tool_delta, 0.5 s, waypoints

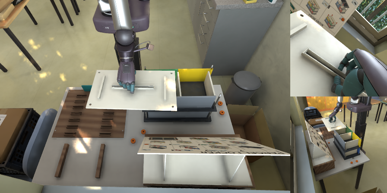R -95 619 483, 0 100 0, -3 0 -100, 6, tips 18 32 107, 18 60 109, 6 45 63, -10 42 56, -22 42 51. Base. Camera 917, -5 82 57, 100 6 0

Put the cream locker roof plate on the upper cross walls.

R693427500500500500494t501521487i505478484m500500500r500500500l501500500 B500500500
